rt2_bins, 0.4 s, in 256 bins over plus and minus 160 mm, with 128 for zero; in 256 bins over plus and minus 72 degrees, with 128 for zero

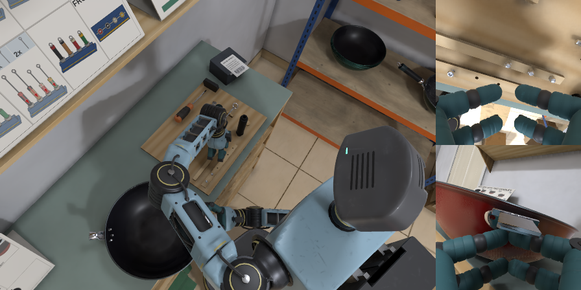R 295 174 50, 43 84 32, 79 -52 32, 0, tips 19 -7 109, 19 8 109, -19 6 110, -19 -6 112. L 454 -39 61, -17 -13 -98, 62 -79 0, 11, tips 19 14 109, 19 -14 109, -19 -13 109, -19 14 109. Base. Camera 105 348 1090, 32 -34 -88, -60 -80 9

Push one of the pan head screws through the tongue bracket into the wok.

0 128 128 128 128 128 128 255 128 128 128 128 128 128 128 128 128 128 128 128 129 129 103 128 128 128 229 128 128 128 128 128 128 128 128 128 128 128 128 128 128 128
